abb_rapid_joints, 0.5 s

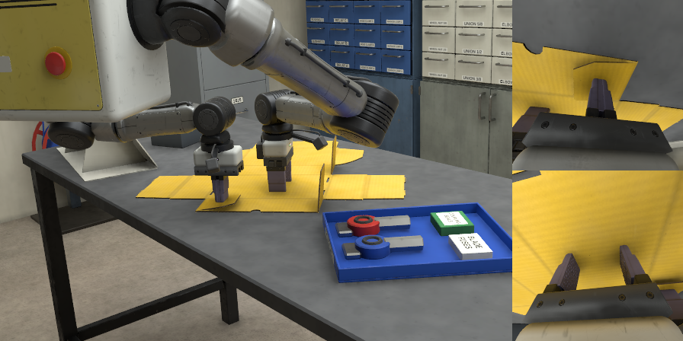R joints 45 35 -67 95 55 -87 -46, 492 -183 15, 0 0 -100, -99 -16 0, 66. L joints 47 4 -84 96 48 -95 95, 358 -96 23, 0 0 -100, -13 99 0, 0. Torso joints 382. Base. Camera -908 -695 484, 89 36 -28, 36 -93 -7
T_ROB_R: MoveAbsJ [45.3,35.4,-67.4,95.3,54.5,-87.1,-45.7], vmax, fine, tool0;
T_ROB_R: g_MoveTo 66.2;
T_ROB_L: MoveAbsJ [47.4,4.0,-84.4,95.6,47.8,-95.3,94.8], vmax, fine, tool0;
T_ROB_L: g_MoveTo 0.0;
Set_torso [381.6];
Set_base [0.0,0.0,0.0];

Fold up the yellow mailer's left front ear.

T_ROB_R: MoveAbsJ [44.6,35.5,-67.6,95.3,54.0,-86.5,-45.3], vmax, fine, tool0;
T_ROB_R: g_MoveTo 66.1;
T_ROB_L: MoveAbsJ [55.1,11.8,-89.2,110.1,55.9,-95.3,67.7], vmax, fine, tool0;
T_ROB_L: g_MoveTo 1.2;
Set_torso [379.9];
